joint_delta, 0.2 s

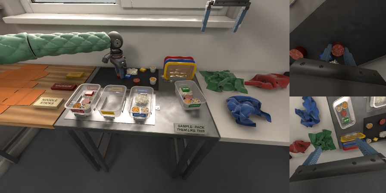R joints 125 49 -102 105 -65 98 -125, 710 -244 1138, 0 0 -100, 0 100 0, 110. L joints 98 46 -101 102 94 -84 10, 796 218 843, 0 0 -100, 71 70 1, 37. Torso joints 503. Head 5 42. Camera 145 7 1268, 73 6 -68, 8 -100 0

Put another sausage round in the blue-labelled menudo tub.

L514500499500511494499498
